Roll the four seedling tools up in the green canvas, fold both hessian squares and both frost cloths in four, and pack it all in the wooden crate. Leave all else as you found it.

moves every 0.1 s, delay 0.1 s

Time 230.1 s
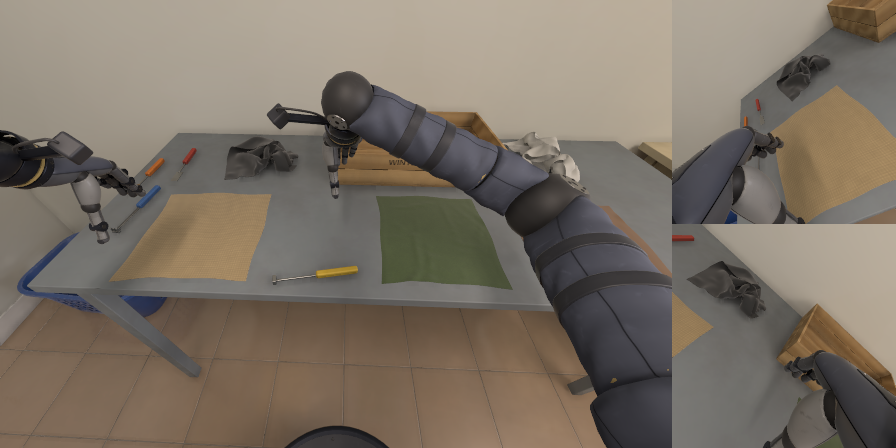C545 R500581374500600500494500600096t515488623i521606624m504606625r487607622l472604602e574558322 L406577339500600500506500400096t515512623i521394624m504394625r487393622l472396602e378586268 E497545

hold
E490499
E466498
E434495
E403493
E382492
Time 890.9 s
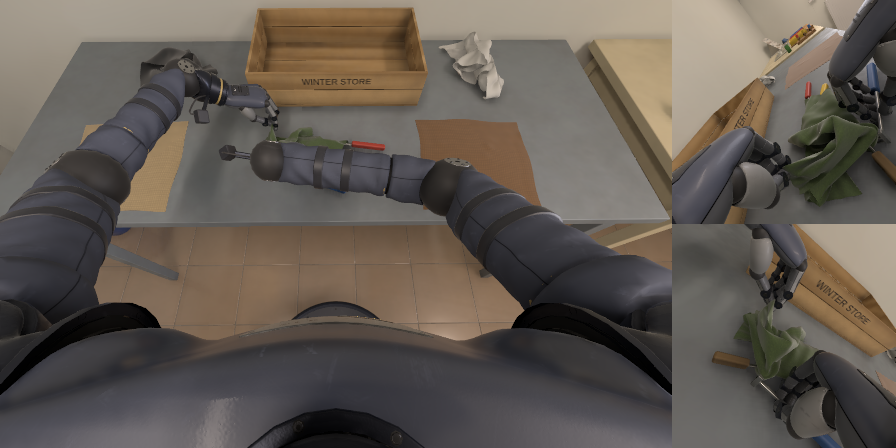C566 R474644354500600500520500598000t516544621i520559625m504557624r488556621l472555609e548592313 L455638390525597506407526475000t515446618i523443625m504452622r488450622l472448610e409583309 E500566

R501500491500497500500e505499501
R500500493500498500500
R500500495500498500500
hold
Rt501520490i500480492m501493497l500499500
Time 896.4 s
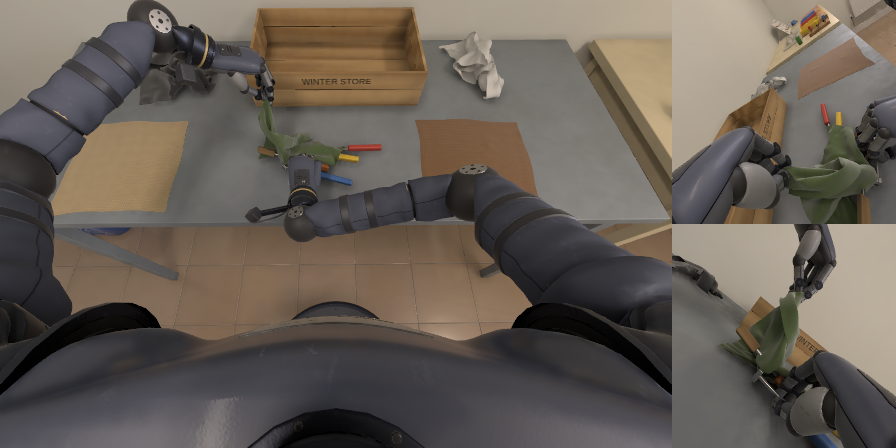C566 R478643356496582558494442581000t519547621i520561627m504557625r488555620l472554609e559594312 L459608381515599506409516462000t515446618i523443625m504452622r488450622l472448610e392570302 E500566

R501500500504499501500 L504485488499497501500
R501501500502500500500 L504484489499497501500
L504483490499496502500
L503483490498496502500
R501501500500499500500 L502484491498496502500e495488499
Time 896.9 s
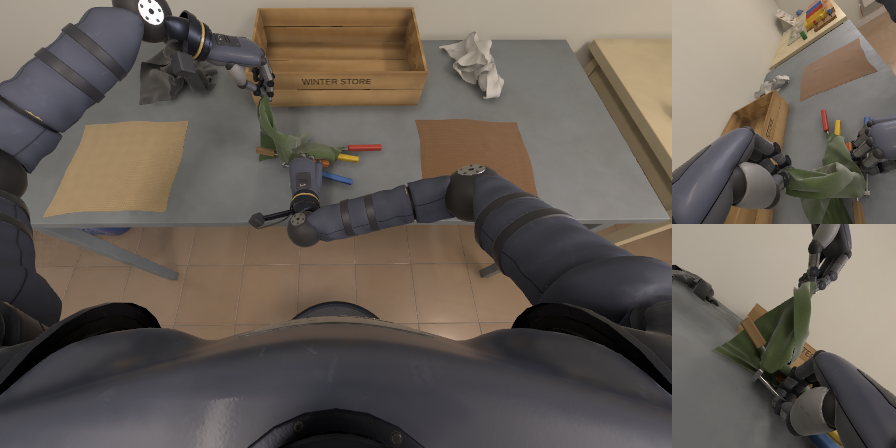C566 R478643356495579561494438579000t519547621i520561627m504557625r488555620l472554609e559595311 L461599374511599505411512455000t515446618i523443625m504452622r488450622l472448610e388566300 E500566

Ri500478492m500492497l500499500 L502485493499496502500e496488500
L502487495499497502500
L501490497499498501500
L501496498
hold
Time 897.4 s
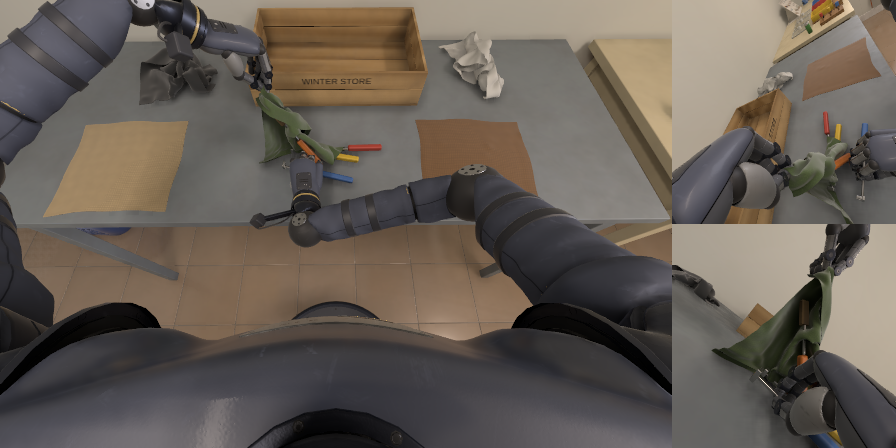C566 R478643356495579561493438579000t520547621i522561627m504556625r488555620l473554609e559595312 L462593372508600504413509451000t515446618i523443625m504452622r488450622l472448610e386562300 E500566

hold
Rt499521489i497478491m501491496l499499500
R500500500
hold
hold
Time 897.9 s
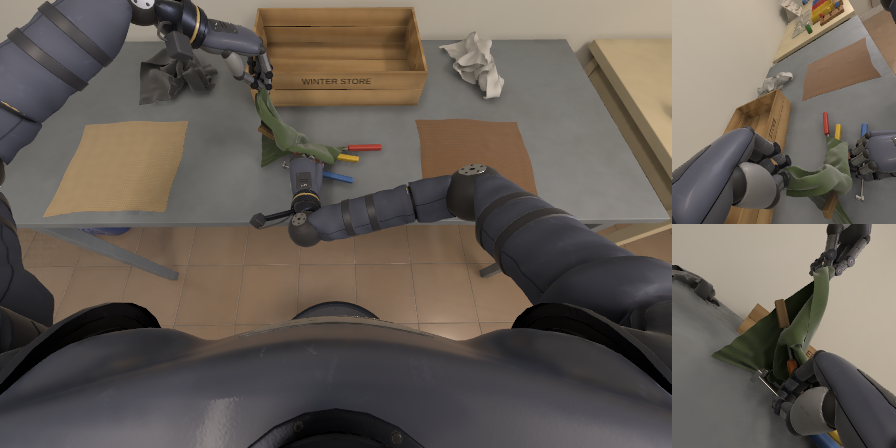C566 R478643356495579561493439579000t520547621i517560626m505557625r488555620l472554609e559595312 L462594372508600504413509451000t515446618i523443625m504452622r488450622l472448610e386562300 E500566

hold
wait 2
R503500497497500500500 L498502503
R506500493492499500500 L496506507
R509499491489498500500 L494509510500501500500
R512499490487497499500e519491504 L493510513501502499500
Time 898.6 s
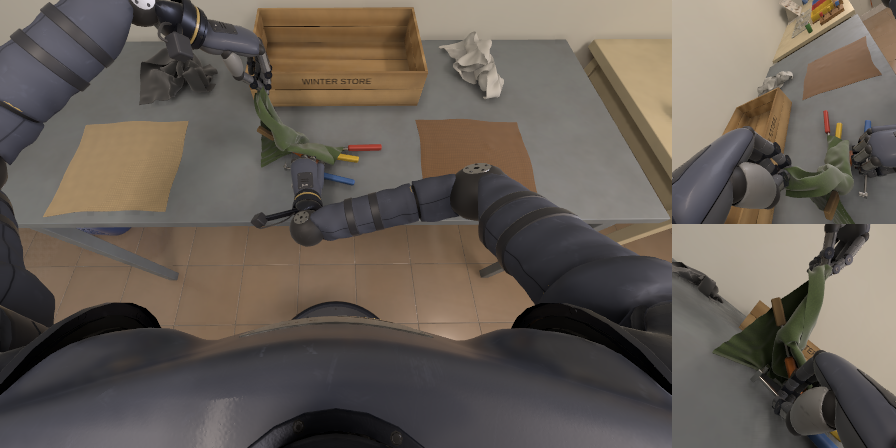C566 R480643354495582557492443582000t520547621i517560626m505556625r488555620l473553609e562594312 L461595373508600504413509451000t515446618i523443625m504452622r488450622l472448610e387562300 E500566

R514499489486497498500e521489505 L494510514501502499500
R515499489486497498500e522490503 L495511513
R518500489487496499500e524490502 L496512512501501499500
R522500490487496498500 L497512512501502499500
R526499490487496497500 L498512512501502498500
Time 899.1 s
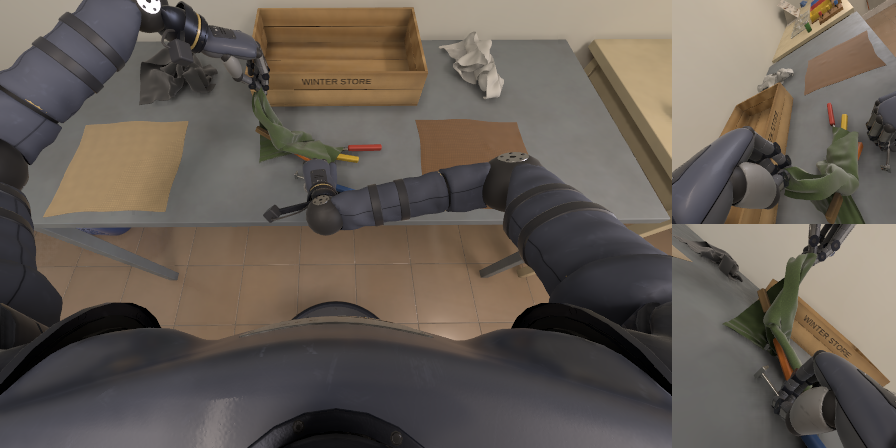C566 R489644347495595531484468594000t520547621i516560626m505555625r488554620l472553609e576587314 L458602381510599505412511454000t515446618i523443625m504452622r488450622l472448610e391566303 E500566

R529500490487496498500 L497512512501502498500
R530501490488495498500e532484496 L497512512501501498500
R529500491489495497500e529482497 L498511511502501498500
R527500492490496497500t497520489i503478491m500493496e526485495 L498511511
R523500494492496498500e522487494 L497511510501501499500
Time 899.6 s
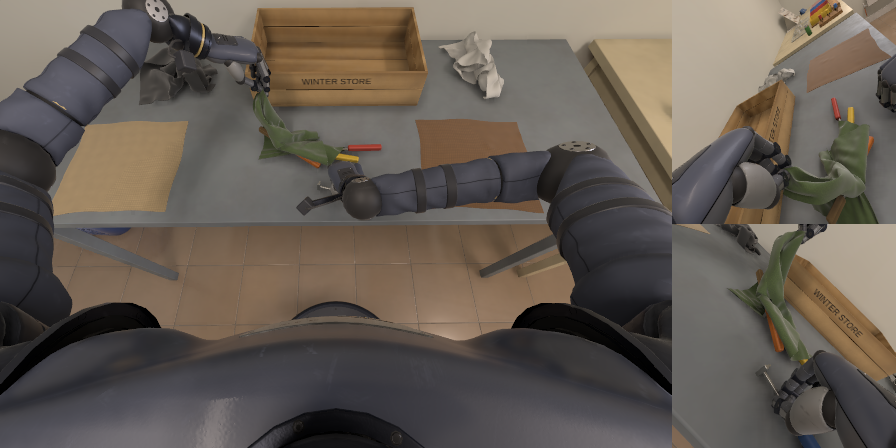C566 R505644341498600509475491596000t521547621i516560626m505555625r488554620l472553609e593580311 L456608388514599507411515457000t515446618i523443625m504452622r488450622l472448610e395570306 E500566

R517500496494497499500e516489496 L498509509501501498500
R511501497496498499500t497515492i504482493m500496498 L499509507
R506501499t499505498i502494499m500499500 L499507507
Rt500499500i499501500m500501500r500501500l500501500 L499506507
Rt500498500i498502500m500502500r500503500l500503500 L500505506
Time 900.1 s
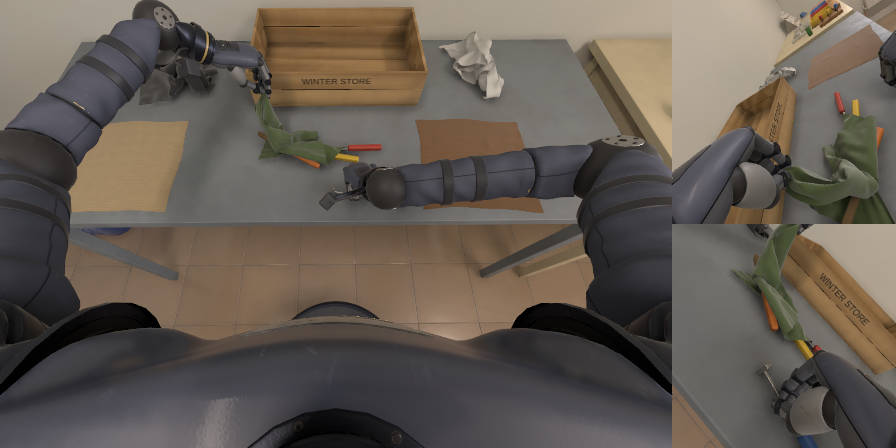C566 R512644339500600501471499596000t521546621i517560627m504555625r488554620l472553609e598576310 L456613393516598507411518459000t515446618i523443625m504452622r488450622l472448610e399572308 E500566

R500500500t500501499i499499499m500500499r500501500l500501500 L500504504
R500497501t499500500i499501500m500501500r500501500l500501500 L501502502
R498492502499500500500t499497500i499504499m500504500r500504500l500504500 L501501501
R495482504t497482502i500512499m500513500r500514501l500516500
R493475506t496477502i503511499m500513500r500514501l499514500
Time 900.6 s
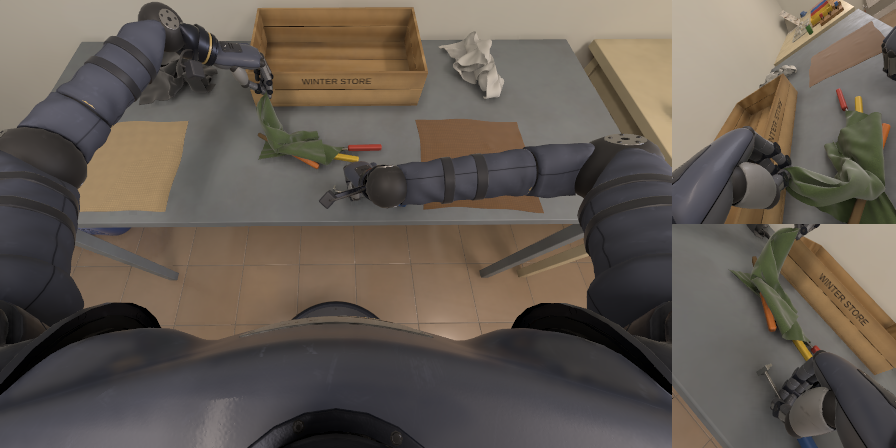C566 R512643339500600500471500596001t520544622i515563626m504558625r488557620l472556609e598575310 L456615394516598507411517459000t515446618i523443625m504452622r488450622l472448610e401572309 E500566

R492477508501501500500t496483502i504506500r500510501l500512500
R490483510501502500500l500507500
R489487512502504500500i503499500e486493510
R487488514504507500500
R485490515506509501500t499500500
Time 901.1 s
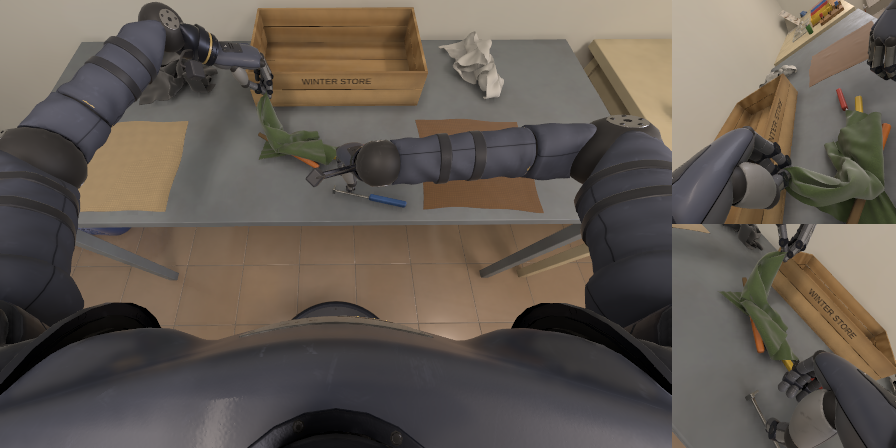C566 R506631345500600503476497597034t516522624i520572625m503571625r488572621l472574609e591571316 L456615394516598507411517458000t515446618i523443625m504452622r488450622l472448610e401572309 E500566

R484491516507511501500
R484494516507512501500
R485496516507511501500
R488498513505509501500
R491499509504506501500
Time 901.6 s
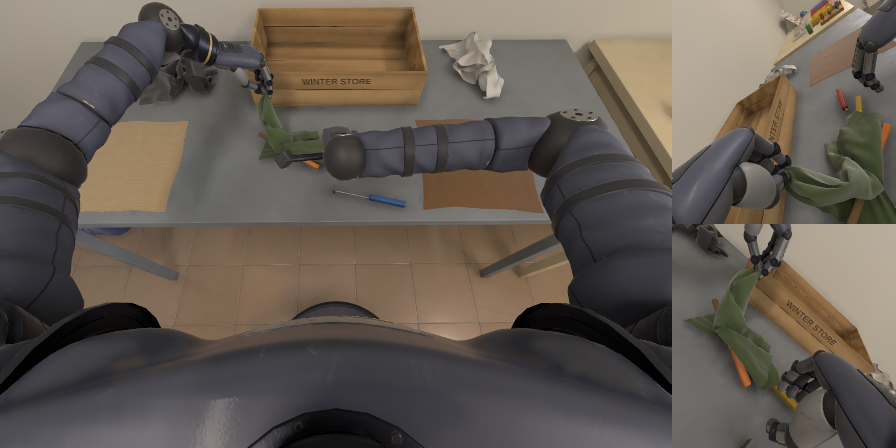C566 R498628353500599514494486599034t515522624i521571625m504571625r488572621l472574609e581574319 L456615394516598507411517458000t515446618i523443625m504452622r488450622l472448610e401572309 E500566

R495500504503503500500
R499500501
hold
hold
hold
hold
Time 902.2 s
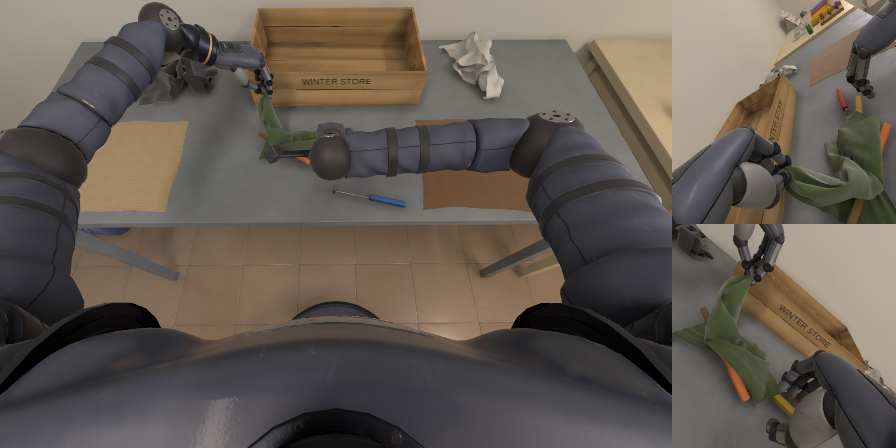C566 R496627356500598518500482598034t515522624i521571625m503571625r488572621l472574609e577575320 L456615394516598507411517458000t515446618i523443625m504452622r488450622l472448610e401572309 E500566

R496501503498504500500 L498500500500501500500
R492502506497508501500l500499500 L497500500500502499500
R487503508496511501500e476502504 L496500500500502499500
R484504509495514501500r500499500 L494500500500502499500
R483504510495515501500t500505499i500497499m501499500 L494499500500503499500
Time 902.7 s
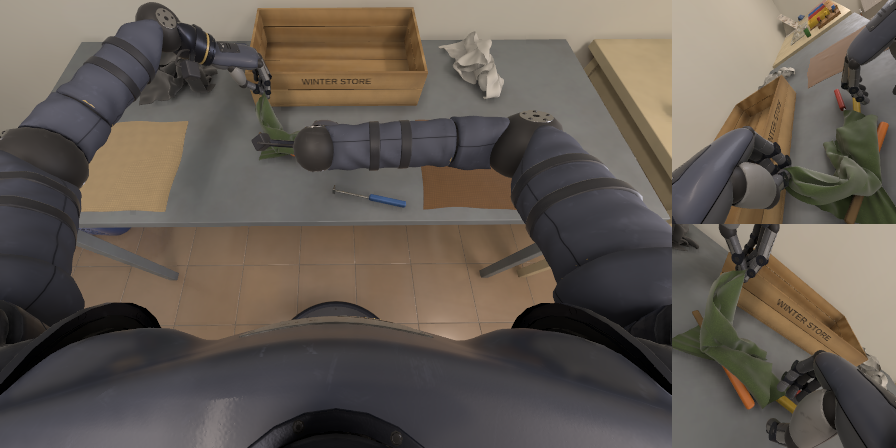C566 R491628359501599513514487598034t515522624i521571625m503571625r488572621l472574609e570576321 L454615394517598507410518461000t515446618i523443625m504452622r488450622l472448610e401572309 E500566

R483505510495515502500t500501500i500499500l500499500 L495500500500503499500
R484506511495515502500t501507499i500496500m500499500 L495500500501503499500
R485507510495514501500t500499501i500500501r500499500l500499500 L495500500
R486509508496512501500t500506499i500497499m500498500 L495500500500502499500
R489510506497509501500t500498501i501500500m500501501l500499500 L496500500500502499500
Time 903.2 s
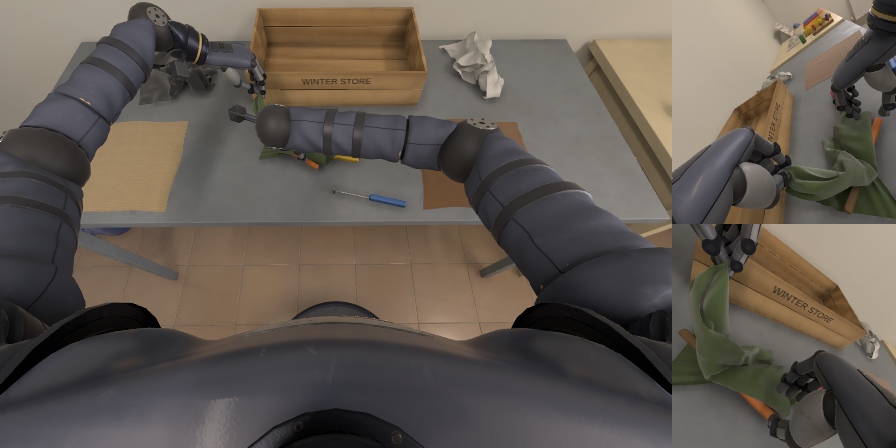C566 R482632364500600502541498591028t515526624i521569626m504570625r488570621l472573609e552579320 L451615394519598507408520465000t515446618i523443625m504452622r488450622l472448610e401572309 E500566

R494510505499505500500i500501500m500500501
R497510503500502500500t500498500r500499500l500499500
R499512502t500499500m500499500
R499513501i500499500
R499512501i500499500e498501499
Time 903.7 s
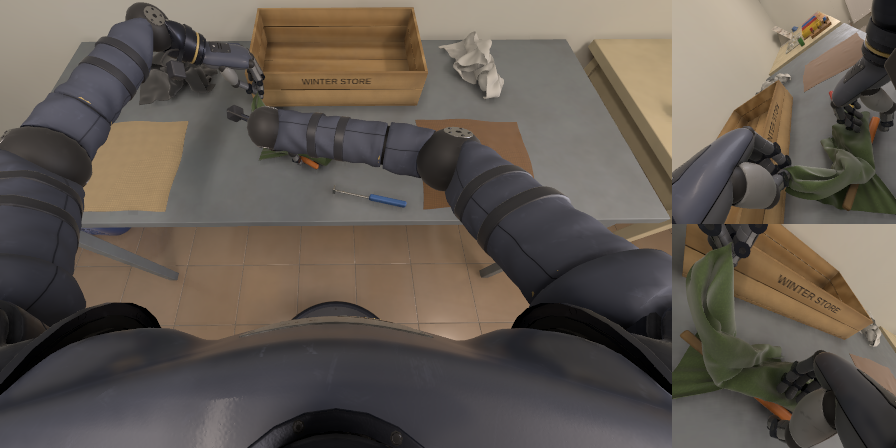C566 R480639366500600500547500588028t515526624i521569625m504569626r488569621l472571609e544581318 L451615394520598507408521467000t515446618i523443625m504452622r488450622l472448610e402572309 E500566

R500511501
R500509501
R500507500
hold
hold
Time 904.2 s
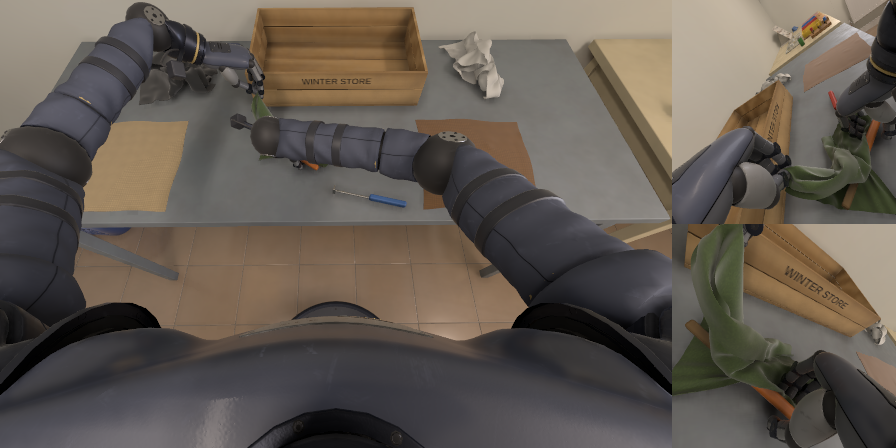C566 R479644366500600500547500588028t515525624i521568625m504569626r488569621l472571609e543583317 L451615394520598507408521467000t515446618i523443625m504452622r488450622l472448610e402572309 E500566

Rt500503500i500497500m500496499r500497500l500496500
Rt501509498i500496499r500494500l500494500
Rt500502500i500498500m500497500r500498500l500497500
Rt501511497i500495499m500497499r500495500l500496500
Rt501520493i500489497m500495498l500496500
